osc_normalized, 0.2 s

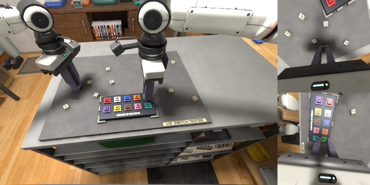R 421 -30 54, 0 0 -100, 99 11 0, 26. L 482 252 26, 0 0 -100, -97 24 0, 17. Base. Head 0 52. Camera 145 0 411, 62 0 -79, 0 -100 0

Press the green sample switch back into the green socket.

[0.000, 0.000, 0.000, 0.000, 0.000, 0.000, 0.60, 0.000, 0.000, 0.000, 0.000, 0.000, 0.000, 0.99, 0.000, 0.000, 0.000, 0.000, 0.000]
